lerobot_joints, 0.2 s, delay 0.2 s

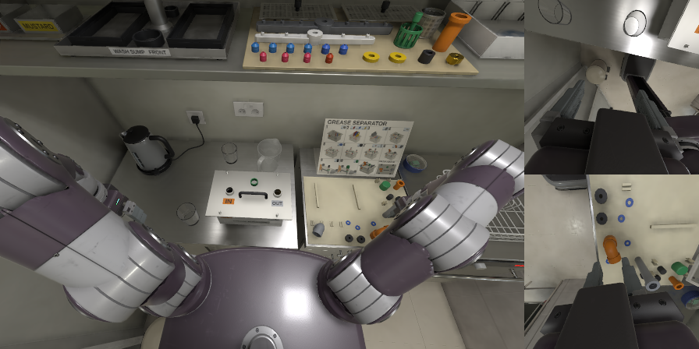R joints 51 40 28 88 1 24 -150, 311 -499 154, 0 2 -100, 99 13 0, 37. L joints 54 -5 20 125 1 40 -54, 218 398 358, 1 0 -100, 0 -100 0, 94. Torso joints 940. Base. Camera 12 1 904, 55 2 -83, 3 -100 0
{"right_j1.pos": 51.3, "right_j2.pos": 39.8, "right_j3.pos": 28.5, "right_j4.pos": 88.4, "right_j5.pos": 1.0, "right_j6.pos": 24.2, "right_j7.pos": -149.8, "right_grip.pos": 39, "left_j1.pos": 53.6, "left_j2.pos": -4.8, "left_j3.pos": 20.0, "left_j4.pos": 124.7, "left_j5.pos": 0.8, "left_j6.pos": 40.1, "left_j7.pos": -54.2, "left_grip.pos": 100, "t1.pos": 940.4, "forward.pos": 0.0, "left.pos": 0.0, "turn_left.pos": 0.0}

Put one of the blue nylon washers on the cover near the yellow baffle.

{"right_j1.pos": 58.5, "right_j2.pos": 55.9, "right_j3.pos": 23.6, "right_j4.pos": 71.8, "right_j5.pos": 0.6, "right_j6.pos": 28.7, "right_j7.pos": -157.7, "right_grip.pos": 39, "left_j1.pos": 53.5, "left_j2.pos": -4.8, "left_j3.pos": 20.0, "left_j4.pos": 124.7, "left_j5.pos": 0.6, "left_j6.pos": 40.1, "left_j7.pos": -54.0, "left_grip.pos": 100, "t1.pos": 940.4, "forward.pos": 0.0, "left.pos": 0.0, "turn_left.pos": 0.0}
